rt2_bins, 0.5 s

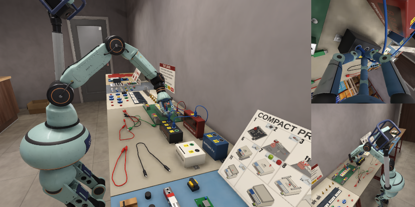R 556 -37 99, 9 -62 -78, 7 -78 62, 9, tips 0 -14 147, 9 8 147, -8 9 147. Base. Camera 236 -915 499, 25 91 -33, 96 -27 -1

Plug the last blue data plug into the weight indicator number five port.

0 128 131 122 128 128 128 255 128 128 128 128 128 128 128 128 128 128 128 128
